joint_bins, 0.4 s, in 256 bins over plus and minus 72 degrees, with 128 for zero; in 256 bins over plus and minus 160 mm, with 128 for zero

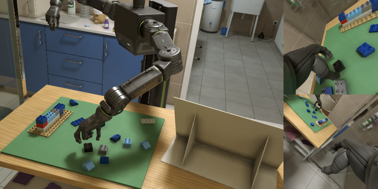R joints 110 77 -93 119 108 -65 -9, 439 -241 267, 0 0 -100, 61 79 0, 53, tips 13 6 104, 20 72 106, 6 72 105, -8 34 55, -18 33 50. L joints 82 75 -101 68 117 -39 -35, 538 531 60, -1 -1 -100, -97 24 0, 54, tips 12 -6 104, 20 -72 105, 6 -72 105, -8 -34 56, -18 -32 50. Torso joints 705. Base. Camera 863 1365 742, -48 -74 -47, -86 50 9

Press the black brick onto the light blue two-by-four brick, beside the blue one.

128 128 128 128 128 128 128 168 128 128 128 128 128 128 128 128 128 128 128 128 128 128 128 126 127 128 126 129 129 127 149 128 124 128 128 132 128 127 132 128 128 128 128 128 128 128 128 128 128 128
